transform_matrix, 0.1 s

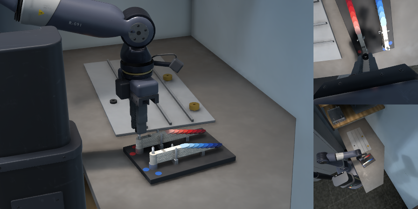R 24 -243 864, 0 0 -100, -99 -14 0, 19. Base. Camera -954 25 1402, 86 -27 -43, -31 -95 -1
matrix: 0.135 -0.991 0.000 0.024 -0.991 -0.135 0.002 -0.243 -0.002 -0.001 -1.000 0.864; gripper: 0.019
base: 0.000 0.000 0.000

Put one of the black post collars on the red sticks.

matrix: 0.136 -0.991 0.001 0.023 -0.991 -0.136 0.002 -0.244 -0.002 -0.001 -1.000 0.863; gripper: 0.000
